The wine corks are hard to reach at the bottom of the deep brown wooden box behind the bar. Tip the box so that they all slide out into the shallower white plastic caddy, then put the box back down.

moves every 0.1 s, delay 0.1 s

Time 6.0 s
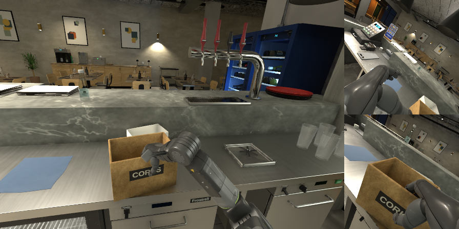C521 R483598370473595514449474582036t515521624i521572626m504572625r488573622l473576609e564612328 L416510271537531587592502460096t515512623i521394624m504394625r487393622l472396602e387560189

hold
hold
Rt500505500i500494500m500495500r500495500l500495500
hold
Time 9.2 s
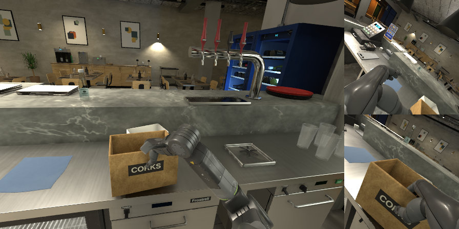C521 R483589370474596512449476583001t519537624i522555626m505552624r488549621l472552609e562605334 L416509271537531587592501460096t515512623i521394624m504394625r487393622l472396602e387560189

R498449508t499536481i497479490e497460524
R498446511
R497448514
R497456514
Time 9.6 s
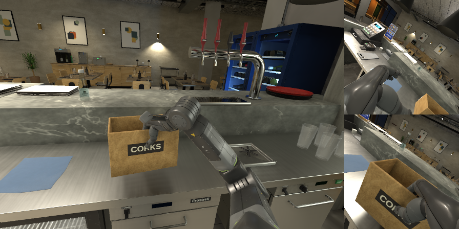C521 R482572375474596512449476583001t518537624i521555626m505552624r488548621l472552609e562590342 L416510271537531587592501460096t515512623i521394624m504394625r487393622l472396602e387560188

R497463513e506463507
R498477507t498536480i499478489m500493496e502482503
Re499497501
hold
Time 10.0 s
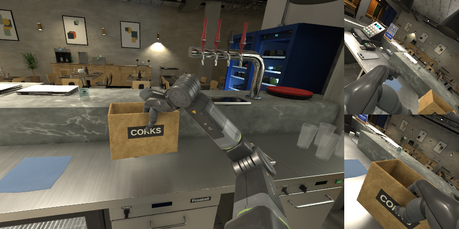C521 R481561380474596512449476583001t518537624i520556626m505552624r488548621l472552609e564573346 L416510271537531587592501460096t515512623i521394624m504394625r487393622l472396602e387560188

R500496498
hold
R500495498503500501500
Rt497536481m500493497
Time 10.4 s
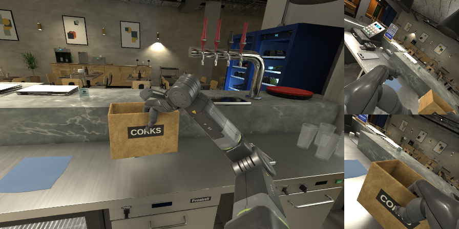C521 R481561380474596512449475583001t518538624i520556626m504552624r488548621l472552609e564574346 L416510270537531587592501460096t515512623i521394624m504394625r487393622l472396602e387560188

R500496498503500501500
hold
hold
hold
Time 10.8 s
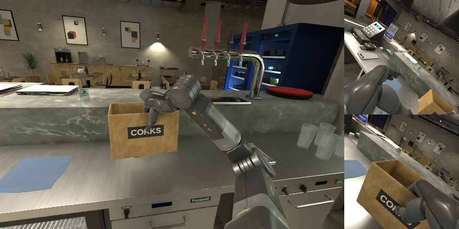C521 R481561380474596513449474582001t517537624i520556626m504552625r488548621l472552609e564574346 L416510270537531587592501460096t515512623i521394624m504394625r487393622l472396602e387560188

R500495498
R499493500501501503500
R498489504498501507500
R496484509495501511500t496536481
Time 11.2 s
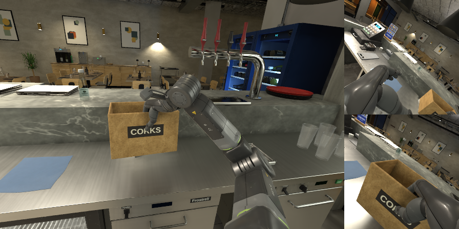C521 R481560380471595512451474583001t517537624i520556625m504552625r488548621l472552609e564574346 L416510270537531587592501460096t515512623i521394624m504394625r487393622l472396602e387560188

R494481512493502513500
R493480513492503515500
R494480513492504516500
R494480514492504516500
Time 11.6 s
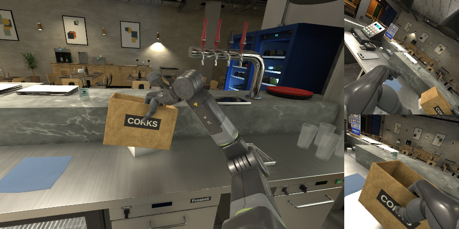C521 R478554386454589501458477588001t517538624i520556626m504552625r488547621l472552609e561575347 L416510271537531587592501460096t515512623i521394624m504394625r487393622l472396602e387560188

R494480514493504516500t496536481i500476489m501494497r500498499
R493481513493504517500
R494482513493505517500t495535481i500475488r500501500
R494483513493505516500i500474487m500495497r501500500e485508503
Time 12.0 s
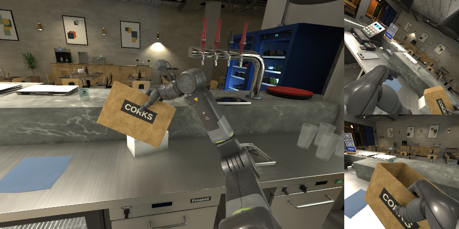C521 R474546393433573492470483594001t517538624i519557626m505551624r488546620l472552609e555577348 L416510270537531587592501460096t515512623i521394624m504394625r487393622l472396602e387560188

R494484513494506516500
R493485512494506517500t494535481i500475488r500499499
R494486513495505517500
R494487513495505518500
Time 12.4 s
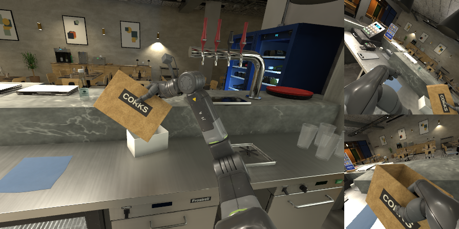C521 R470540399417555491481488597001t517538624i519558626m504551624r488545619l472552609e549581349 L416510270537531587592501460096t515512623i521394624m504394625r487393622l472396602e388560188

R493488513496505518500t493534481i500473487m501496499
R493490512498505518500
R493491513499504518500
R492493513500504519500
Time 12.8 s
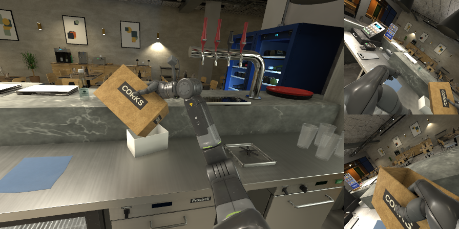C521 R467536405406534493490491599001t518539624i519559627m505551625r488545619l472552609e545586349 L416510270537531587592501460096t515512623i521394624m504394625r487393622l472396602e387560188

R492495513500503519500e479522495
R492497514501503520500t491533482i500472487e477524493
R492499514502503520500e477523492
R493500514503503519500e476522491
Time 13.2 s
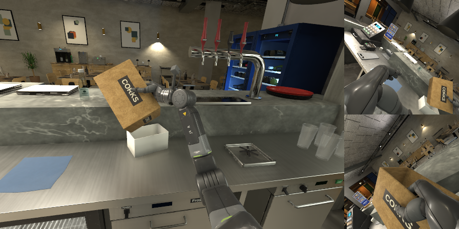C521 R463535412400508497497491600001t518539624i519560627m505551625r488545619l472552609e537595346 L416510270537531587592501460096t515512623i521394624m504394625r487393622l472396602e388560188

R493501514503503520500
R492502514503503520500
R491503515503503520500i499473487m500497498
R491503515503503520500
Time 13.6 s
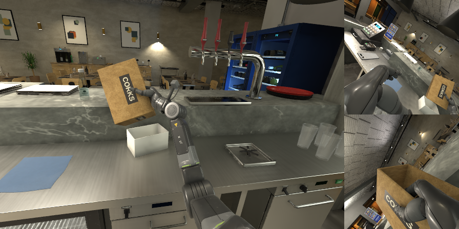C521 R460536419402480501503489599002t517538624i520559627m505551625r488545619l472552609e528603342 L416509270537531587592501460096t515512623i521394624m504394625r487393622l472396602e388560188

R491504514502503520500
R492503513502503518500
R494502510502503514500
R496500506501503510500
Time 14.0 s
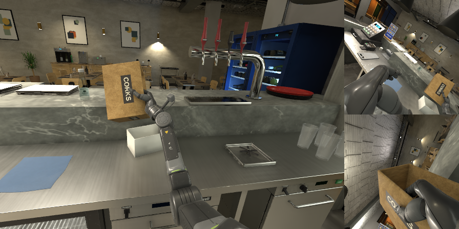C521 R456538427410456505510490599003t516538624i519560627m505552625r488545619l472552609e518607339 L416510270537531587592501460096t515512623i521394624m504394625r487393622l472396602e388560188

Ri500472486
hold
hold
hold
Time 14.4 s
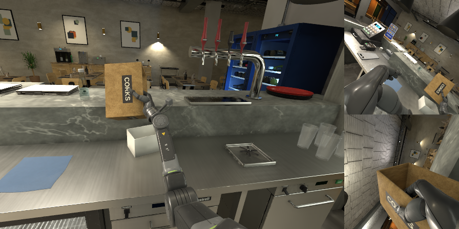C521 R456539429413452507513491599003t516538624i519559626m505552625r488545619l472552609e514607338 L417509270537531587592501460096t515512623i521394624m504394625r487393622l472396602e388560188

hold
hold
R501494494
R501493493
